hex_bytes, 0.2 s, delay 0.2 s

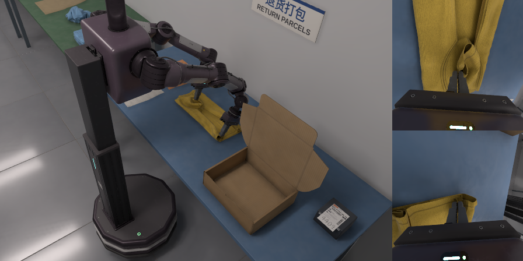R 178 1217 1220, -42 85 -32, -67 -53 -52, 3. L 45 1201 1504, -24 95 -19, -75 -31 -58, 2. Base. Camera 2042, 2 70 71, 100 -4 0

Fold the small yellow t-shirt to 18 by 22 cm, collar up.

8037C47E484C8007FEF3C8027D081582B800803F4A800800800
